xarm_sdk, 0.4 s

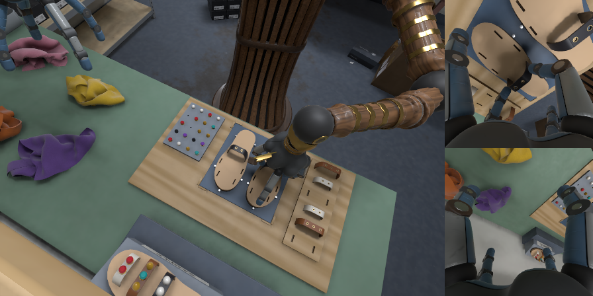R 556 -607 350, 28 1 -96, 47 87 14, 195, tips 0 -110 179, 109 0 179, 0 109 179, -109 0 179. L 686 7 85, -1 -1 -100, -34 -94 1, 63, tips 0 41 179, 127 0 172, -1 -41 179, -129 0 171. Camera 945 -174 743, -42 0 -91, -13 99 6
right.set_servo_cartesian([555.5, -607.4, 350.1, 171.5, 13.8, 149.6])
right.set_gripper_position(850)
right.move_thumb(0.0, -109.6, 178.9)
right.move_index(109.4, 0.0, 179.0)
right.move_middle(0.0, 109.4, 179.0)
right.move_ring(-109.4, 0.0, 179.0)
left.set_servo_cartesian([686.0, 6.5, 85.0, 179.5, 0.2, -20.0])
left.set_gripper_position(276)
left.move_thumb(0.0, 41.5, 178.9)
left.move_index(127.0, 0.0, 171.7)
left.move_middle(-0.6, -41.5, 179.1)
left.move_ring(-129.0, 0.0, 170.9)

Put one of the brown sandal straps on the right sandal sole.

right.set_servo_cartesian([555.1, -607.4, 350.3, 171.5, 13.8, 149.6])
left.set_servo_cartesian([687.4, 6.9, 119.4, 179.5, 0.2, -20.0])
left.set_gripper_position(376)
left.move_thumb(0.0, 54.9, 179.4)
left.move_index(141.3, 0.0, 161.5)
left.move_middle(-0.6, -55.6, 179.1)
left.move_ring(-142.3, 0.0, 160.9)
